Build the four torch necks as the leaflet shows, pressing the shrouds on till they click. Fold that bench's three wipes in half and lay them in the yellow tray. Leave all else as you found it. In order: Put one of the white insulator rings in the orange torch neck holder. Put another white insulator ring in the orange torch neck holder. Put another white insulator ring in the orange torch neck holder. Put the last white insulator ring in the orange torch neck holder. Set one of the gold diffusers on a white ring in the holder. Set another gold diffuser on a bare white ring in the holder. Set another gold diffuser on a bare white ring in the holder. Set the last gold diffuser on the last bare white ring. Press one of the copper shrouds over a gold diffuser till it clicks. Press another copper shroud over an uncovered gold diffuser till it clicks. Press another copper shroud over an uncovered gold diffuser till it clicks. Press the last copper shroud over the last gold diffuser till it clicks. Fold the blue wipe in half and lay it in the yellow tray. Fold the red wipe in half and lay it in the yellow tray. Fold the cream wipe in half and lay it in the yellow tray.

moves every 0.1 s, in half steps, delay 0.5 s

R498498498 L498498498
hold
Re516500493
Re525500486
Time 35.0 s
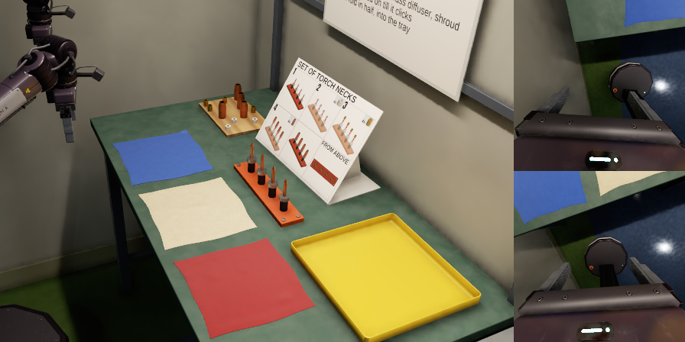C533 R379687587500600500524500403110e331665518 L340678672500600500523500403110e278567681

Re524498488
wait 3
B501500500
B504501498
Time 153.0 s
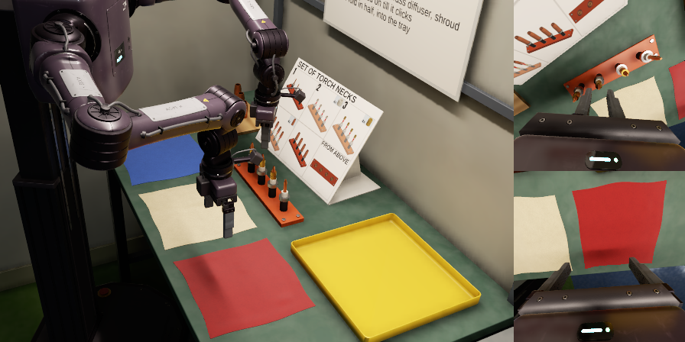C533 R480704517500600500542500409110e434618463 L507705609501600500487500401027e476610668

L463502591500494500500e437498558
L464500589502492500500
L462502589502492500500
L468502590500494500500
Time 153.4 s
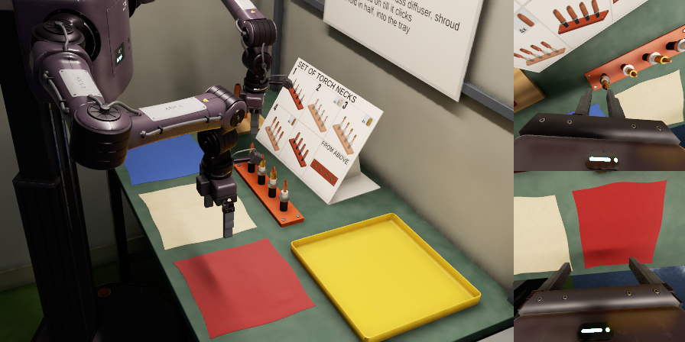C533 R480704517500600500542500409110e434618463 L499705629500600500492500400027e466609686

L480502590500494500500
L493502592500492500500
L508504593500492500500
L516506592502492500500
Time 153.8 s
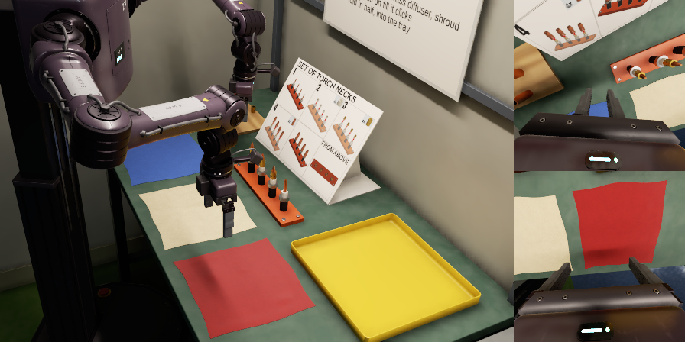C533 R480704517500600500542500409110e434618463 L491706649500600500497500400027e451608701

L518506593502492500500
L518504593500492500500
L518502593500492500500
L516502592502492500500
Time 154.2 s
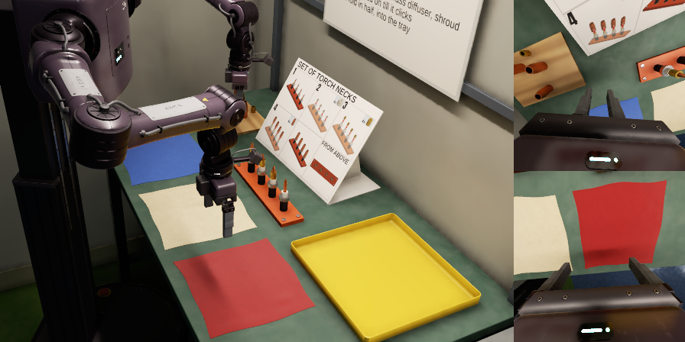C533 R480704517500600500542500409110e434618463 L488706670501600499503499400027e434610710

L516504592502492500500
L518506591500492498500e515498497
Re504498501 L517506588500492498500e523494494
L513522572502494500500
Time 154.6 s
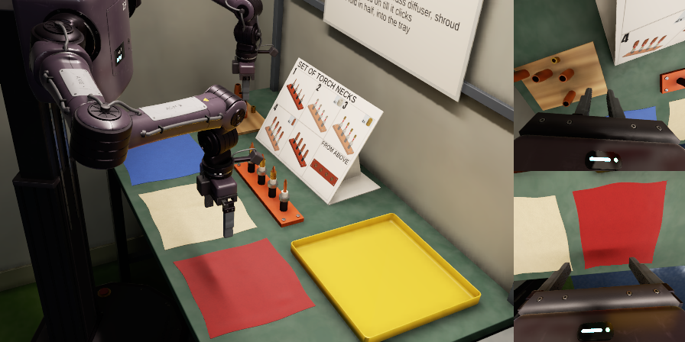C533 R480704517500600500542500409110e434618463 L492708691500600499509499400027e427610712

L508548544
L501566518
L499570506500498498500
L498558500
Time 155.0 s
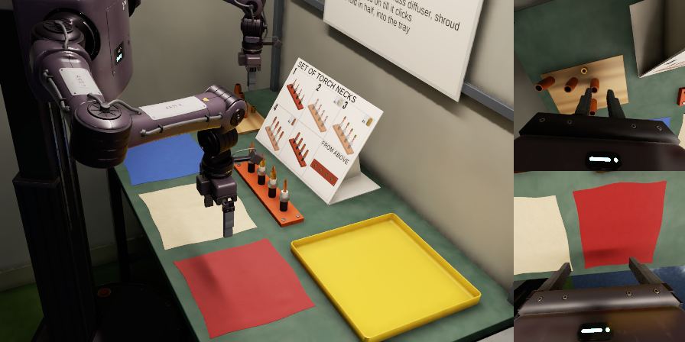C533 R480703517500600500542500409110e434618463 L496709712500600499515499401027e428610712

L496538497
L497526495
L496522497
L498522498
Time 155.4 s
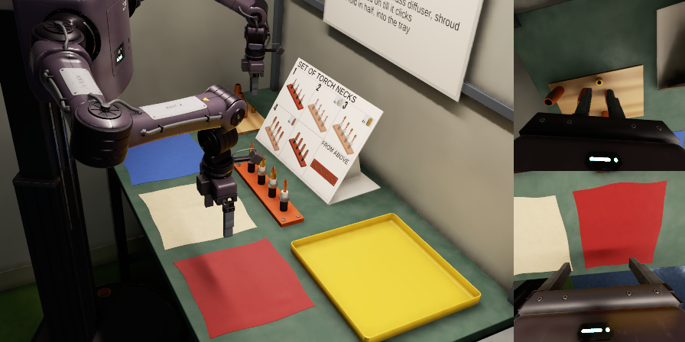C533 R480704517500600500542500409110e434618463 L498721721499600500517500401027e435612710

L498522498
L498520498
L498518498
L498512500
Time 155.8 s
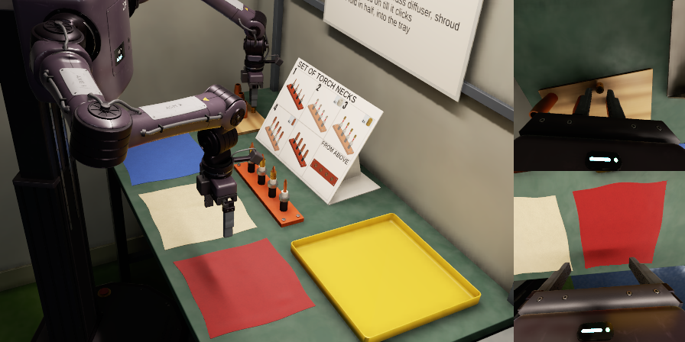C533 R480704517500600500542500409110e434618463 L498730721500600500518500402027e438616708

L498506500
L498504498
hold
hold
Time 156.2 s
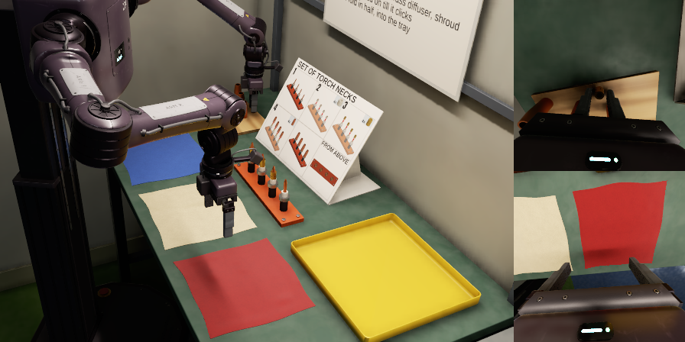C533 R480704517500600500542500409110e434618463 L498736721500600500518500402027e441618707

hold
hold
hold
L497496495
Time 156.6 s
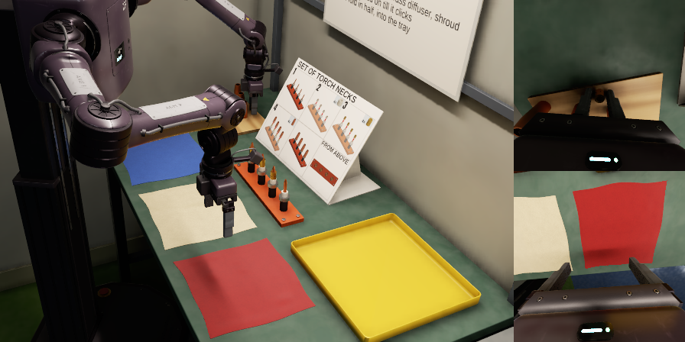C533 R480704517500600500542500409110e434618463 L498738721500600500518500402027e442619706

L497494493
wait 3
L498500500500500500497
L500502502
hold
L498498500502500500497
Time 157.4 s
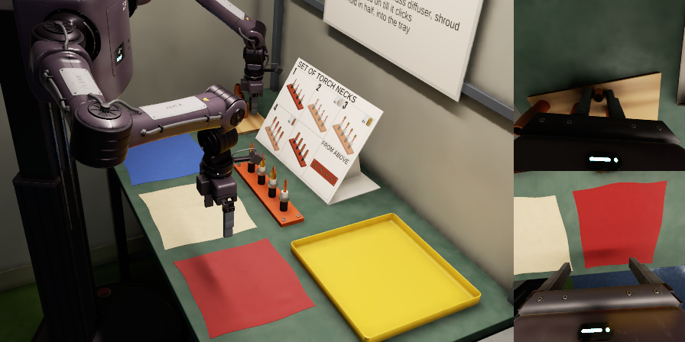C533 R480704517500600500542500409110e434618463 L498737720500600500518500402027e442619706

hold
L498496498500500500497
hold
L498498498500500500497
L498498500
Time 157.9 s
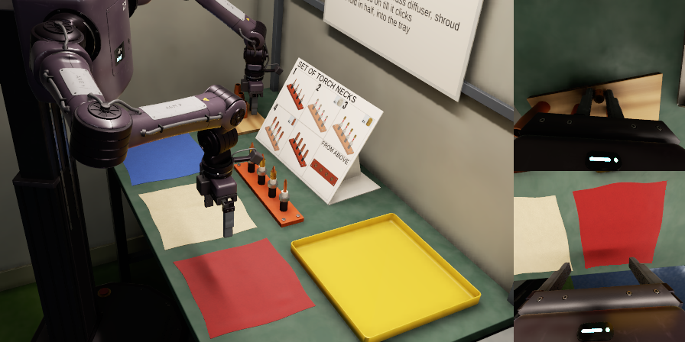C533 R480704517500600500542500409110e434618463 L498738721500600500518500402024e442620706

L498498500500500500497
hold
hold
hold
